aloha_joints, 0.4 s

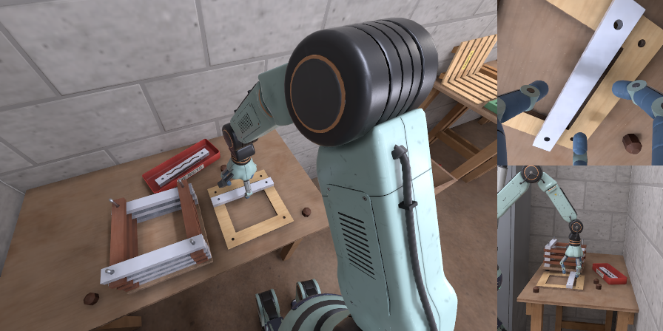R joints -16 26 109 -4 36 10, 428 133 63, 1 1 -100, 99 16 1, 79, tips 0 -47 147, 41 24 147, -41 24 147. Torso joints 242. Base. Head -13 53. Camera 46 194 682, 59 -13 -80, -22 -98 0
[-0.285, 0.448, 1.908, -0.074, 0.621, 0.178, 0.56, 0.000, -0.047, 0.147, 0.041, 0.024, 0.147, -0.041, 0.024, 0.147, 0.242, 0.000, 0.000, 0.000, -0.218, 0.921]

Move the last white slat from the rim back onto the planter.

[-0.282, 0.519, 1.909, -0.082, 0.551, 0.173, 0.29, 0.000, -0.025, 0.147, 0.023, 0.014, 0.147, -0.023, 0.014, 0.147, 0.242, 0.000, 0.000, 0.000, -0.219, 0.920]
